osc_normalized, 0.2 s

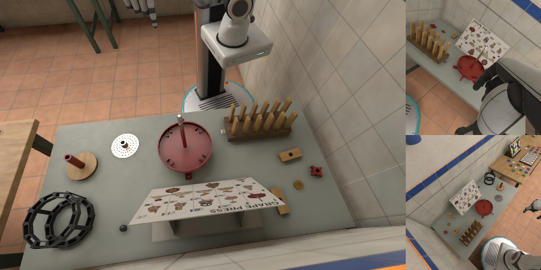R 56 -390 376, 0 9 -100, 99 -11 -1, 66, tips 22 6 177, 22 123 178, 9 62 106, -14 57 94, -30 55 85. Base. Camera 853 -512 806, -44 19 -88, 40 92 0

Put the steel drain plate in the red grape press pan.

[0.168, -0.177, -0.172, 0.055, -0.012, -0.091, 0.26, 0.000, 0.046, 0.000, 0.000, -0.049, 0.000, 0.000, 0.000, 0.000, 0.000, 0.000, 0.000, 0.000, 0.000, 0.000, 0.000, 0.000, 0.000]
